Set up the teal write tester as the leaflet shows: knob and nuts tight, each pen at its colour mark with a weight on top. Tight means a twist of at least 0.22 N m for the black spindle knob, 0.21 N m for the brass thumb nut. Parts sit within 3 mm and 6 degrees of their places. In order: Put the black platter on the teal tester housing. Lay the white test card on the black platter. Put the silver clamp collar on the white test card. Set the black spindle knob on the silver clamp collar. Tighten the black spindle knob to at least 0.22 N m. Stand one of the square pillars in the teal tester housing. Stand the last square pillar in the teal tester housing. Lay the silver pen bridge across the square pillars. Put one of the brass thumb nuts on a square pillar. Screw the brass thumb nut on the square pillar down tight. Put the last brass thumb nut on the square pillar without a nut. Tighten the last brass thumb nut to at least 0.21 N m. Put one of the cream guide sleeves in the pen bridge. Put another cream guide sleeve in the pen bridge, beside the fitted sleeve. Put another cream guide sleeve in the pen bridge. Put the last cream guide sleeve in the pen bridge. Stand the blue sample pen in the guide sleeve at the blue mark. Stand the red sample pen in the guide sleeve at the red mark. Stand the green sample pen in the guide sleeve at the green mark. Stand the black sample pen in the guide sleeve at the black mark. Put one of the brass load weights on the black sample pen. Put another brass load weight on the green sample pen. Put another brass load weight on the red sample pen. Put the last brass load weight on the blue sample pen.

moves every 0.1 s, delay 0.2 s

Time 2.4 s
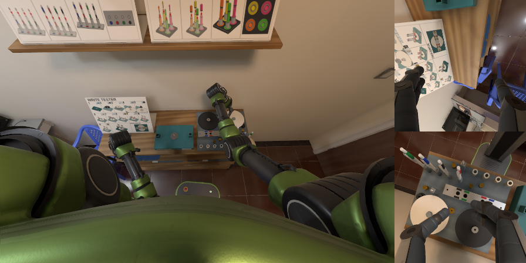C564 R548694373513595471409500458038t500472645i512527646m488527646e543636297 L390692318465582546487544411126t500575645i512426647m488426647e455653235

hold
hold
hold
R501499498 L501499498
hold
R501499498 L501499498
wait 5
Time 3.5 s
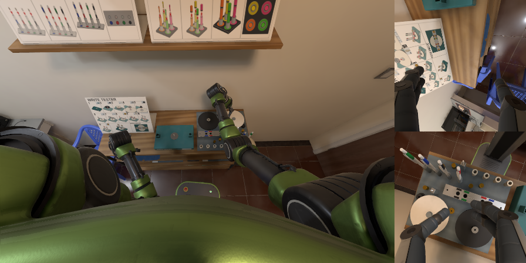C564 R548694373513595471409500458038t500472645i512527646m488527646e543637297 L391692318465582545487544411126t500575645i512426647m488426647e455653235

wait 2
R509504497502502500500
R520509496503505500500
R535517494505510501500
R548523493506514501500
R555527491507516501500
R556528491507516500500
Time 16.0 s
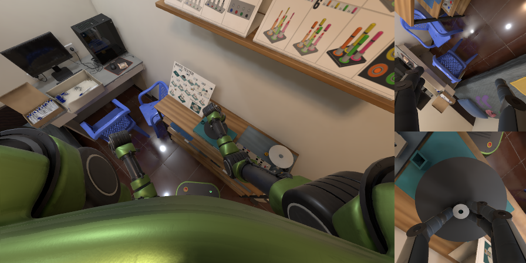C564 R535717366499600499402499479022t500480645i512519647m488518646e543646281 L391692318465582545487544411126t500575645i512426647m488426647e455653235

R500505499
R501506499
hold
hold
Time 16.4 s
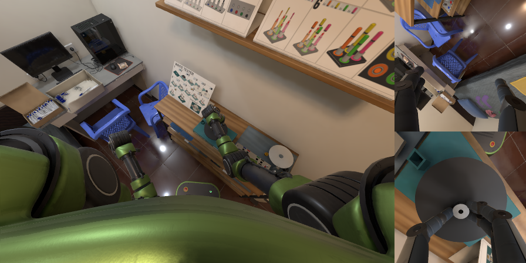C564 R535720366500600499402500479022t500480645i512519647m488518646e543645282 L391692318465582545487544411126t500575645i512426647m488426647e455653235

hold
hold
R500506499
R500514499
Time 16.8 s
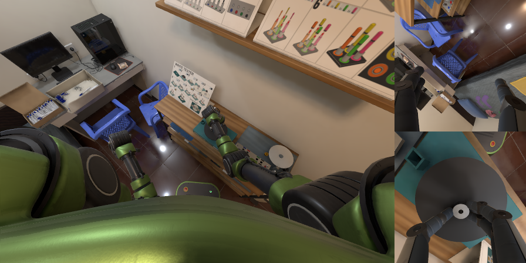C564 R535721366500600499402500479022t500480645i512519647m488518646e543645282 L391692318465582545487544411126t500575645i512426647m488426647e455653235

R501520499
R501520498
R501514498
hold
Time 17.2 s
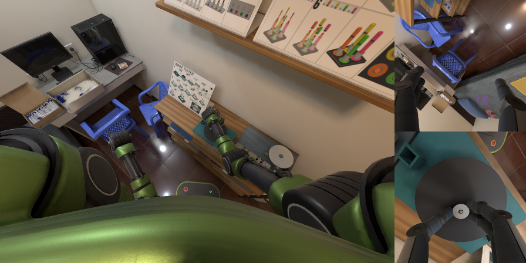C564 R535727366500600498402500479022t500480645i512519647m488518646e542644284 L391692318465582545487544411126t500575645i512426647m488426647e455653235

hold
Ri500493497
hold
Rm500494498
R501500499t500503499i500496499m500497499
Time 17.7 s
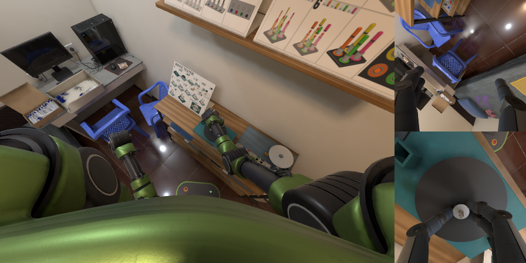C564 R535728366500600499402500479022t500480645i512519646m488518646e542644285 L391692318465582545487544411126t500575645i512426647m488426647e455653235

R501500499500501500500t500500501i500500501m500500501
Rt500498500i500502500m500502500
Rt500497500i500503500m500503500
R501501499500501500500t500496500i500504500m500504500
Rt500491500i500508500m500509500
Rt500490500i500508500m500510500
Rt500490500i500508500m500510500
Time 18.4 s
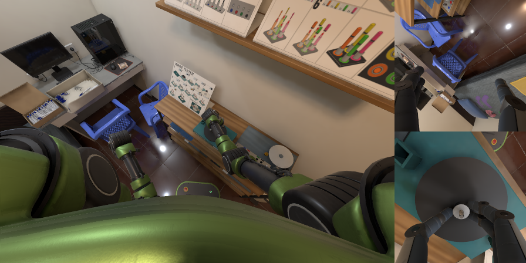C564 R536728366501600499402500481033t500474645i512525646m488524646e542644285 L391692318465582545487544411126t500575645i512426647m488426647e455653235

Rt500493500i500506500m500508500
Ri500505500
Rt500499500i500502500m500503500
R500498499t500508499i500495500m500495500
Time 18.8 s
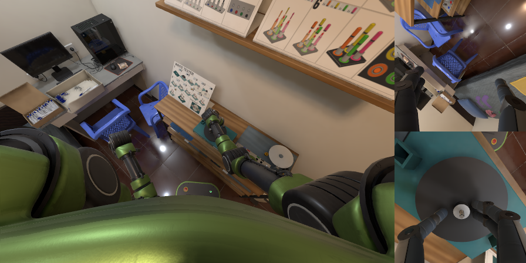C564 R536728366500600499402500481048t500466645i512531646m488531646e542644285 L391692318465582545487544411126t500575645i512426647m488426647e455653235

R500488498t500516496i500487498m500488498
R502476498500503501500t500524493i500481496m500481496
R509468497502512504500t500524491i500480494m500480494
R518468494504524507500t500496503i500502502m500502502
R529477490507536509500t500493506i500503504m500503504
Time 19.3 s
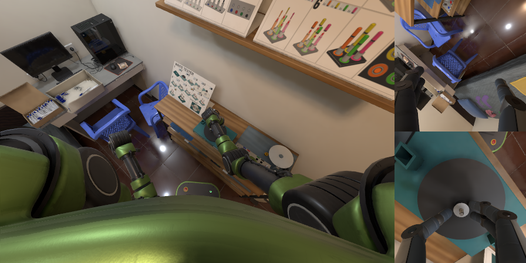C564 R536722366499600499401499485010t500488639i512514643m488515643e543645283 L391692318465582545487544411126t500575645i512426647m488426647e455653235

R538486488509545511500t500492507i500503504m500504504
R545496486511550511500m500499502
R548502485512552510500t500503501i500497500m500496500
R550506484513553509500t500506498i500495499m500495499
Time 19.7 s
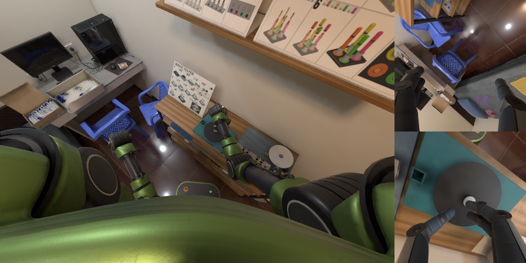C564 R545717363491599510403489523019t500482645i512517646m488518646e550648277 L391692318465582545487544411126t500575645i512426647m488426647e455653235

R550508484513553508500t500515494i500488496m500488496
R550509484513553506500t500503499i500498500m500498500
R549510484513554505500t500496502i500503501m500501501
R549510483514554503500m500505502
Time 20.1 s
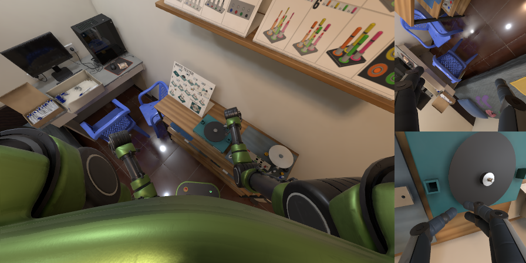C564 R563719358494594533441470575000t500492642i512508644m488510644e555652268 L390692318465582545487544411126t500575645i512426647m488426647e455653235

R549509483514554501500
R549509484514554499500
R549508484514554497500
R548509484513554496500
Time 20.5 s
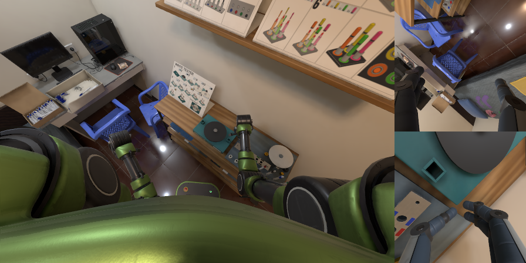C564 R578722354513589544489457590012t500485645i512514646m488514646e558653260 L390692318465582545487544411126t500575645i512426647m488426647e455653235

R548509484513554494500
R548509484512554493500
R548509484512554491500
R548508485511554490500
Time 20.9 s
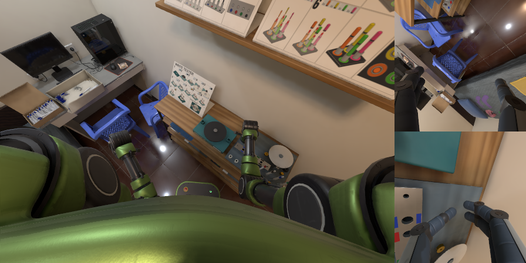C564 R597726349548580536544442569013t500484646i512514646m488514646e559654258 L390692318465582545487544411126t500575645i512426647m488426647e455653235

R547508485510554488500
R546508484508554488500
R545509482508554487500
R542510480507553486500
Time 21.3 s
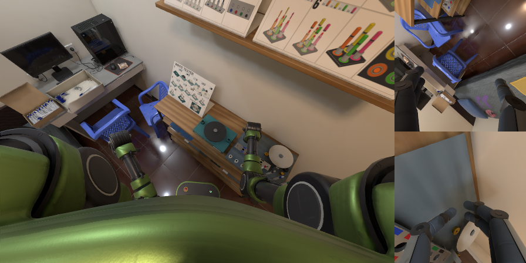C564 R612728344570571511565431531013t500484646i512514646m488514646e562652265 L390692318465582545487544411126t500575645i512426647m488426647e455653235

R538512477507551486500
R528512477506544488500
R518512479505534491500
R509508485503521494500
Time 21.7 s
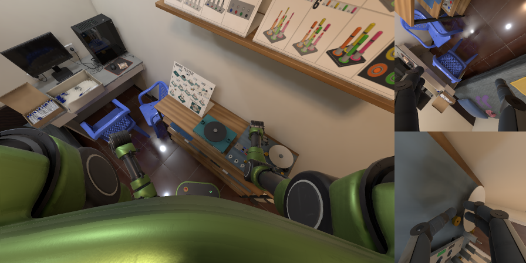C564 R626732336575559471558420486013t500484646i512514646m488514646e569647278 L390692318465582545487544411126t500575645i512426647m488426647e455653235

R503503492502510497500
hold
R500499498
hold
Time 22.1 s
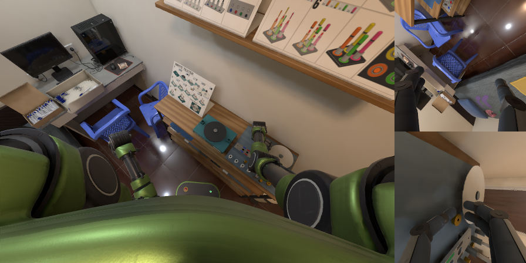C564 R629734332570556455547417470013t500484646i512514646m488514646e571645282 L390692318465582545487544411126t500575645i512426647m488426647e455653235

hold
hold
hold
hold
hold
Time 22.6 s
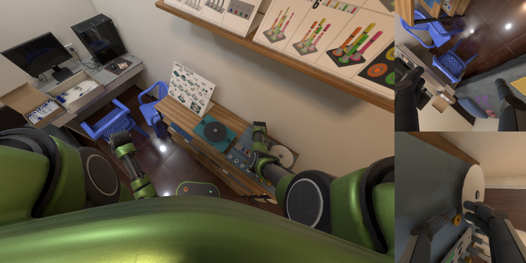C564 R630734331570556455547417470013t500484646i512514646m488514646e571645282 L390692318465582545487544411126t500575645i512426647m488426647e455653235

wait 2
R506501495
R513503490
R518504487
R518504487t500504500i500496500m500497500
R513503490t500505500m500496500
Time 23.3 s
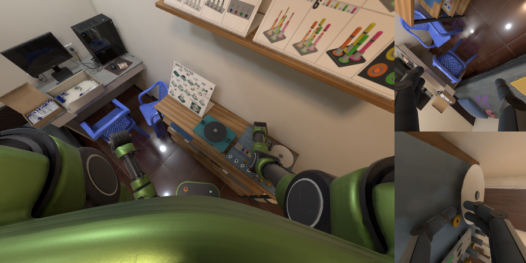C564 R632735330570556455547417470013t500484646i512514646m488514646e572645281 L390692318465582545487544411126t500575645i512426647m488426647e455653235

R507501494500501500500t500505500i500495500m500496500
Rt500505500i500495500m500496500
R500499499t500505500i500495500m500496500
Rt500501500i500501500m500495500
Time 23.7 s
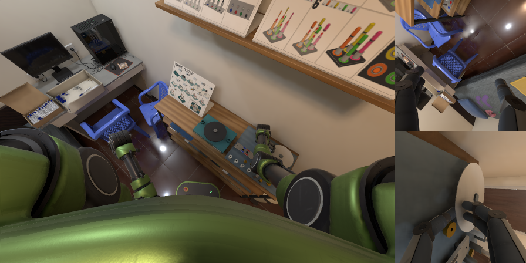C564 R636736327569556455547417470005t500489646i512511647m488511646e574645281 L390692318465582545487544411126t500575645i512426647m488426647e455653235

Rt500502499i500498499m500499500
Rt500511494i500491496m500493496
Rt500521489i500483493m500486493
R500497499498500496500t500526485i500479490m500481490
R499494500494500490500
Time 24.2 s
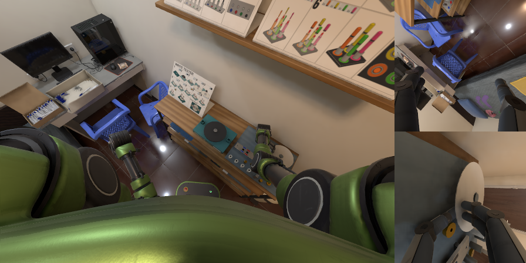C564 R636736327569556454547417470001t500491645i512509646m488509646e574645281 L390692318465582545487544411126t500575645i512426647m488426647e455653235

R499492500491499486500
R499491500491499485500t500522487
R499491500492499486500m500481490
R498490500492500488500
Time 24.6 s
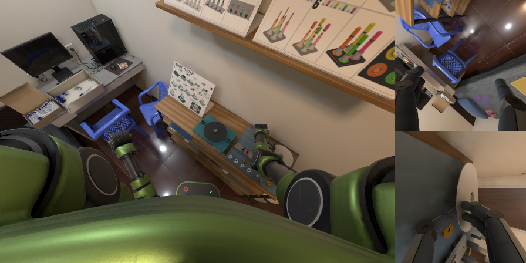C564 R637734327575544451537410476000t500494644i512508646m488509646e574642287 L390692318465582545487544411126t500575645i512426647m488426647e455653235

R498481500492500487500
R498470500491499485500
R493464505491496486500t500519489i500480489m500481490
R487463511492492488500
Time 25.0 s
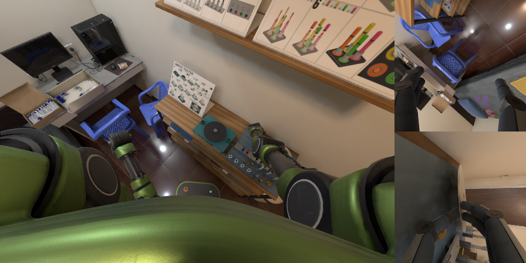C564 R636728327582524448520403487000t500496643i512508646m488508646e574635297 L390692318465582545487544411126t500575645i512426647m488426647e455653235

R477467515495487492500
R467472516497483496500t500517491i500479489m500480490
R456477516498479499500
R447479517499475501500
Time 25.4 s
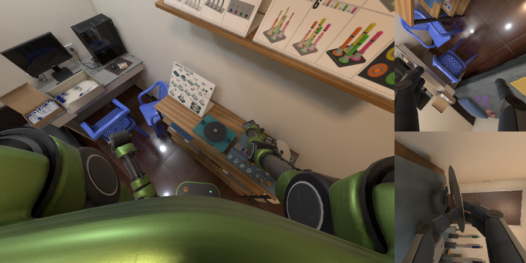C564 R630717332590512457511401495000t500496642i512508646m488508646e566644286 L390692318465582545487544411126t500575645i512426647m488426647e455653235

R436481518500470502500
R428482519500467502500
R422484519500466502500
R419487518500467502500
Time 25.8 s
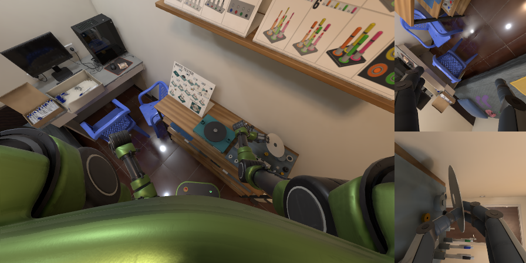C564 R614711338598514483514401499000t500496643i512508646m488508646e556652267 L390692318465582545487544411126t500575645i512426647m488426647e455653235

R417492516500469503500
R416496514500470503500
R416498512500472503500
R416499511500472503500t500516492i500479488m500480489
